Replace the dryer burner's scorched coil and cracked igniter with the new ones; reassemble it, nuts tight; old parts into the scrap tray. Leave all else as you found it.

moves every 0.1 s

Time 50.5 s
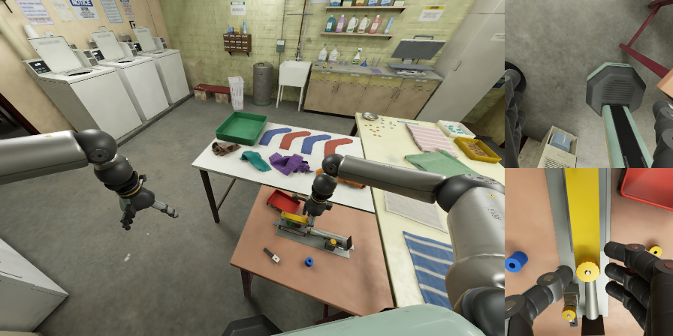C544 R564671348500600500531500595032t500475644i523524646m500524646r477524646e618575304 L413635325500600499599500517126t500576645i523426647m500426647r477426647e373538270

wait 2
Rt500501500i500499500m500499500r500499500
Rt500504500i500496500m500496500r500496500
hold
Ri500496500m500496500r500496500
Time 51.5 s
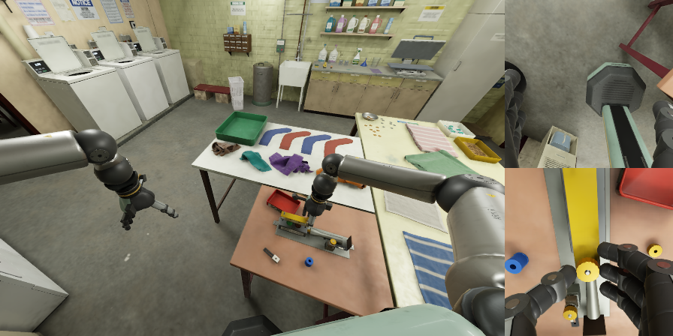C544 R564671348500600500531500595022t500479645i523517646m500518646r477518646e618575304 L413635325500600499599500517126t500576645i523426647m500426647r477426647e373538270

R500500499500497500500t500508497i500498499m500498499r500499499
R500500499500479500500t500506498i500498499m500498499r500499500
R500499499500459500500t500506498i500498500m500497499r500498500
R500499500500451500500t500506498i500498500m500496499r500498500e498493504
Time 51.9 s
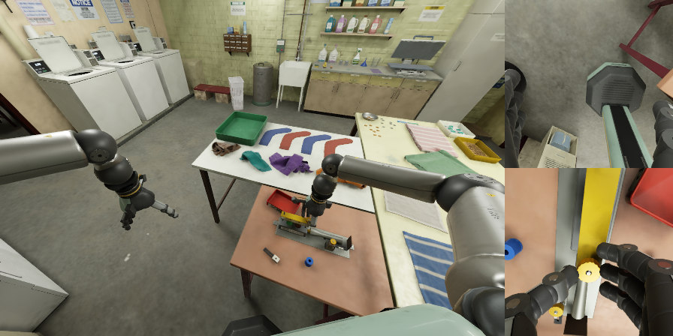C544 R564671348500600500502500600020t500481644i523516645m500518646r477517645e618575304 L413635326500600499599500517126t500576645i523426647m500426647r477426647e373538270

R500499500500448500500t500507498r500498500
R500499500501449500500t500508498i500498500r500498500
R500499500501448501500i500498500m500495499r500498500
R500499500500447501500t500508498m500494499
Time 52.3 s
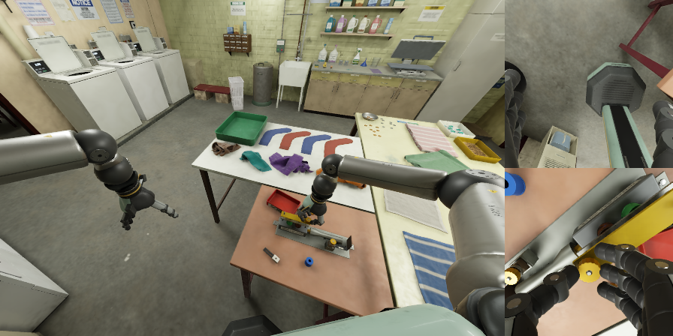C544 R564671348500600500432499573019t500482644i523514645m500518646r477515645e618572305 L413635326500600499599500517126t500576645i523426647m500426647r477426647e373538270

R500499500500448500500i500498500r500498500e496494505
R499499500501448500500m500492498
R499499500501448500500t500508498
R499499500500448500500i500498499r500498499e497495504
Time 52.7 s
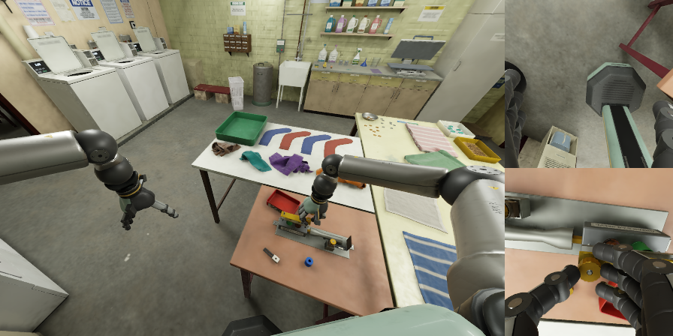C544 R564671348500600500400500504019t500482644i523513645m500518646r477513645e618570306 L413635326500600499599500517126t500576645i523426647m500426647r477426647e373538270

R499499499500448500500
R499500499500448500500t500509497m500491497
R499500499501448500500t500508497e497493504
R499499499501447500500
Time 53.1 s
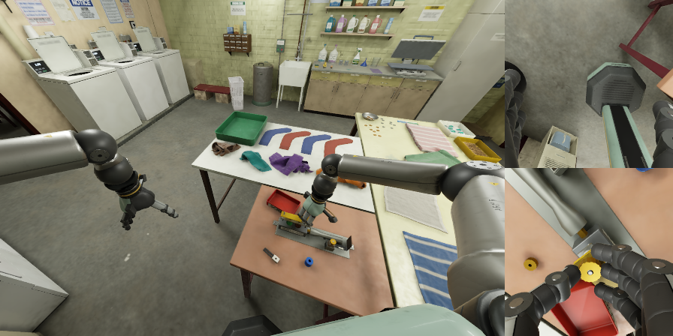C544 R564671348500600500425500434018t500483644i523511645m500519647r477512645e617567307 L413635325500600499599500517126t500576645i523426647m500426647r477426647e373538270

R499499499500447500500t500507498i500500501m500491498r500500501
R499500499500448500500
R500500498500449500500e496494504
R500499498500448500500t500505498i500501500m500493498r500501500
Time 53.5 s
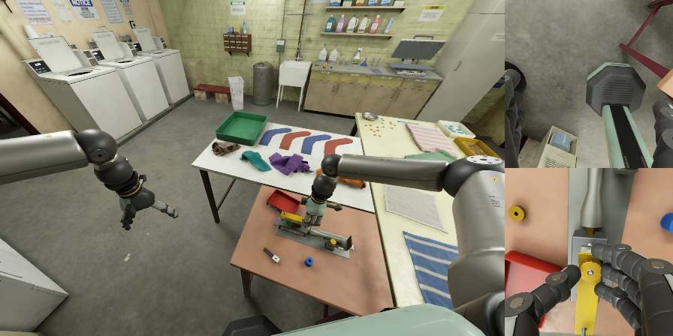C544 R564671348500600500493500400019t500483644i523512645m500519647r477512645e616565308 L413635325500600499599500517126t500576645i523426647m500426647r477426647e373538270

R500500498500449500500t500503499i500502500m500494498r500502500
R500500498501448500500t500502499
R500500498501447500500t500501500i500502501m500495499r500502501e496493504
R500500499500448500500t500503499m500493498 Le500504501
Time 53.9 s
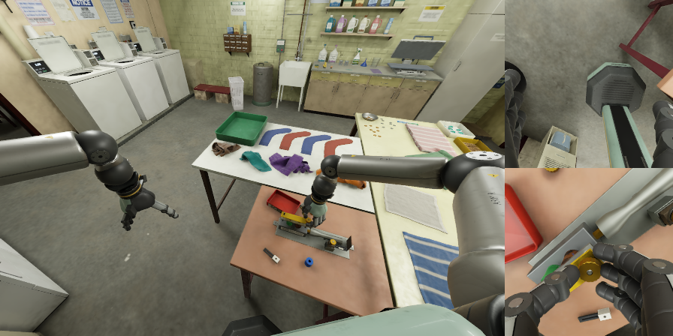C544 R564672348500600500565500424019t500482645i523513646m500518647r477513646e616563309 L413636325500600499599500517126t500576645i523426647m500426647r477426647e373538270

R500500499500449500500t500506498i500499500m500492498r500499500
R500499499501449500500e496493504
R500499499501449500500
R501499499500449500500m500494499
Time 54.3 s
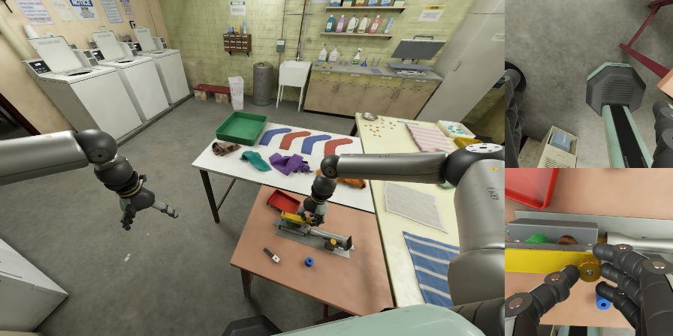C544 R564671348500600501600500490019t500482645i523513646m500518647r477513646e615559310 L413635325500600499599500517126t500576645i523426647m500426647r477426647e373539270

R501500499500449500500t500504499m500494498
R501500499500448500500t500503499i500501500r500501500e494492506
R501499499500451500500
R500499499500469500500
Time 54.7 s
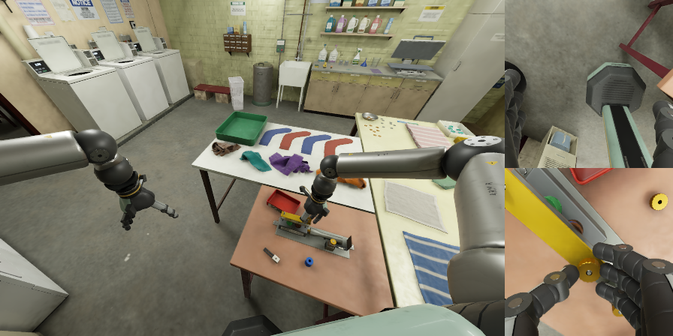C544 R564671348500600500580500560019t500481645i523513646m500518647r477513646e613556311 L413635325500600499599500517126t500576645i523426647m500426647r477426647e373539270

R500500499500489500500t500505499m500494498
hold
Rt500503499i500501500m500495498r500501500
Rt500502499m500496499
Rt500501500i500500501m500499500r500500501
Rt500499500i500499500m500500501r500499500
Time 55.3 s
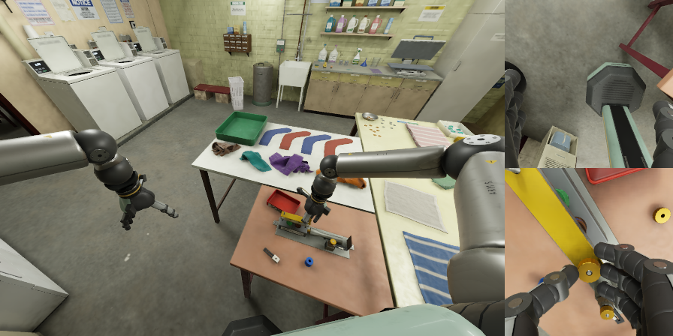C544 R564671348500600500574500568020t500481645i523514646m500519647r477514646e613556311 L413635325500600499599500517126t500576645i523426647m500426647r477426647e373539270

R500499499501501500500i500501500m500501500r500501500
R501499499501506500500t500499500
R500499499500524501500t500499500i500502500m500501500r500502500
R500500499499544501500t500497500i500504500m500503500r500504500
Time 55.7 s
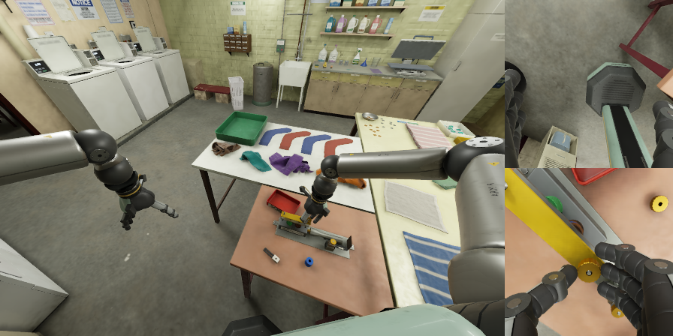C544 R564671348499600500588501547023t500479645i523515646m500520647r477515646e614556310 L413635325500600499599500517126t500576645i523426647m500426647r477426647e373539270

R500500499499552500500t500494500i500508500m500506500r500507500
R500499499500555499500r500507500e499506501
R500499499500556499500t500497500m500502500
R500499499500556500500i500503501r500503501
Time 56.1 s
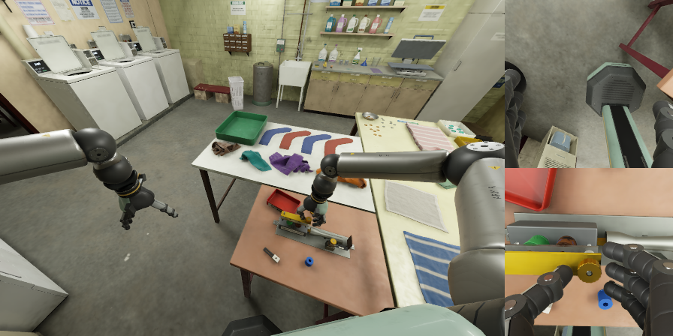C544 R564670348500600500595500468033t500474645i523522646m500524647r477522646e615559310 L413634325500600499599500517126t500576645i523426647m500426647r477426647e373538270

R500499499500555500500
R500499499500554500500
R500499499500555500500e499506500
R500500499500555500500
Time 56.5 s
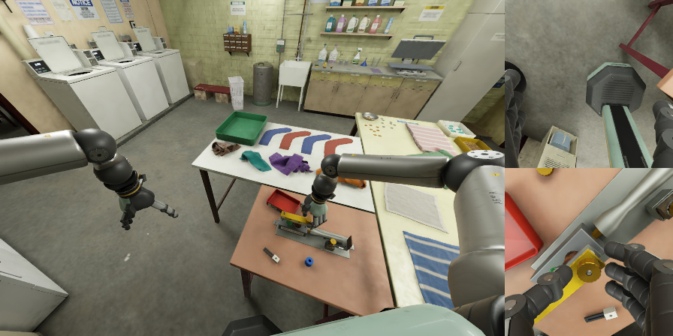C544 R564671348500600500542500409032t500474645i523524647m500524647r477524647e616563308 L413635325500600499599500517126t500576645i523426647m500426647r477426647e372539270

R500500499500556500500
R500500498500556500500
R500498499500554500500e499506500
R500499499500555500500
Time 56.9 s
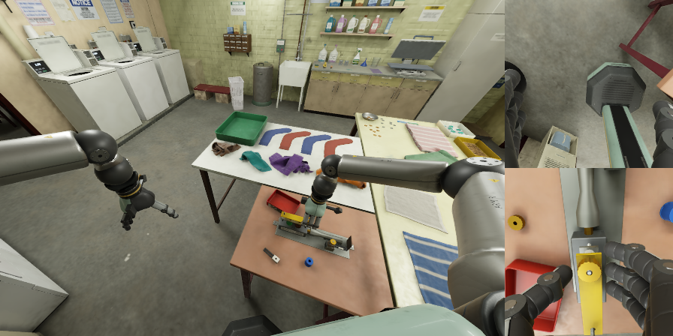C544 R564671348500600501462500408032t500474645i523524647m500524647r477524647e617566307 L413635325500600499599500517126t500576645i523426647m500426647r477426647e373539270

R500499499500555500500
R500500498499556500500e499506500
R500499499499556500500
R500499499500556500500
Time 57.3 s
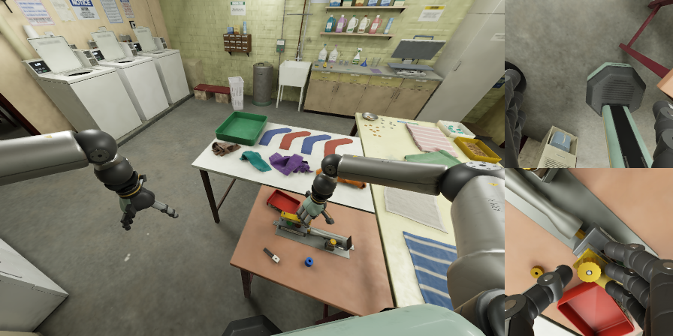C544 R564671348500600500406500465032t500474645i523524647m500524647r477524647e617569306 L413635325500600499599500517126t500576645i523426647m500426647r477426647e373539270

R500499499500555500500
R500499499500555500500e499504500
R500499499500556500500
R500499499500555500500
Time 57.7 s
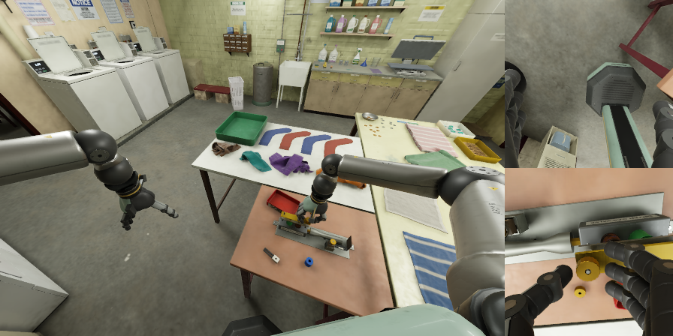C544 R564671348500600500411500545032t500474645i523524647m500524647r477524647e618571306 L413635325500600499599500517126t500576645i523426647m500426647r477426647e372539270

R500500498500555500500
R500499499500555500500e499504500
R500499499500554500500
R500499499500555500500
